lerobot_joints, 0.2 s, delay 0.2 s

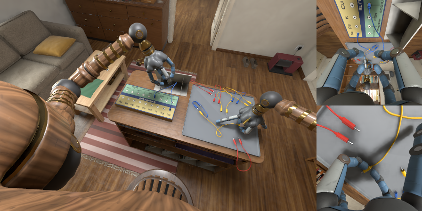R joints 63 76 -111 102 71 -73 34, 622 -365 20, 0 0 -100, 98 18 0, 15, tips 0 -18 163, 146 0 158, 0 17 163, -145 0 158. L joints 55 60 -73 109 86 -91 -86, 646 151 251, 0 -52 -86, 70 61 -37, 50, tips 0 35 179, 35 0 179, 0 -34 179, -35 0 179. Torso joints 379. Base. Camera 104 21 811, 53 17 -83, 31 -95 0
{"right_j1.pos": 63.4, "right_j2.pos": 76.4, "right_j3.pos": -110.9, "right_j4.pos": 102.3, "right_j5.pos": 71.2, "right_j6.pos": -72.8, "right_j7.pos": 33.8, "right_grip.pos": 8, "right_thumb_x.pos": 0.0, "right_thumb_y.pos": -17.7, "right_thumb_z.pos": 162.9, "right_index_x.pos": 146.0, "right_index_y.pos": 0.0, "right_index_z.pos": 157.6, "right_middle_x.pos": 0.0, "right_middle_y.pos": 17.4, "right_middle_z.pos": 163.0, "right_ring_x.pos": -145.1, "right_ring_y.pos": -0.1, "right_ring_z.pos": 158.5, "left_j1.pos": 54.8, "left_j2.pos": 60.1, "left_j3.pos": -72.9, "left_j4.pos": 109.2, "left_j5.pos": 86.4, "left_j6.pos": -90.7, "left_j7.pos": -85.6, "left_grip.pos": 25, "left_thumb_x.pos": 0.0, "left_thumb_y.pos": 34.8, "left_thumb_z.pos": 178.8, "left_index_x.pos": 34.5, "left_index_y.pos": -0.3, "left_index_z.pos": 179.0, "left_middle_x.pos": 0.2, "left_middle_y.pos": -34.3, "left_middle_z.pos": 178.6, "left_ring_x.pos": -34.7, "left_ring_y.pos": 0.2, "left_ring_z.pos": 178.6, "t1.pos": 379.2, "forward.pos": 0.0, "left.pos": 0.0, "turn_left.pos": 0.0}

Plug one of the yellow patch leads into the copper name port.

{"right_j1.pos": 63.3, "right_j2.pos": 79.7, "right_j3.pos": -109.8, "right_j4.pos": 105.9, "right_j5.pos": 73.8, "right_j6.pos": -73.8, "right_j7.pos": 28.6, "right_grip.pos": 8, "right_thumb_x.pos": 0.0, "right_thumb_y.pos": -17.6, "right_thumb_z.pos": 163.1, "right_index_x.pos": 145.5, "right_index_y.pos": 0.0, "right_index_z.pos": 158.1, "right_middle_x.pos": -0.2, "right_middle_y.pos": 17.6, "right_middle_z.pos": 163.0, "right_ring_x.pos": -146.3, "right_ring_y.pos": -0.1, "right_ring_z.pos": 158.0, "left_j1.pos": 54.7, "left_j2.pos": 60.1, "left_j3.pos": -72.8, "left_j4.pos": 109.3, "left_j5.pos": 86.5, "left_j6.pos": -90.7, "left_j7.pos": -85.6, "left_grip.pos": 25, "left_thumb_x.pos": 0.0, "left_thumb_y.pos": 34.5, "left_thumb_z.pos": 178.2, "left_index_x.pos": 34.7, "left_index_y.pos": -0.3, "left_index_z.pos": 178.9, "left_middle_x.pos": 0.7, "left_middle_y.pos": -34.0, "left_middle_z.pos": 178.6, "left_ring_x.pos": -34.8, "left_ring_y.pos": 0.2, "left_ring_z.pos": 178.5, "t1.pos": 378.3, "forward.pos": 0.1, "left.pos": -0.1, "turn_left.pos": 0.0}
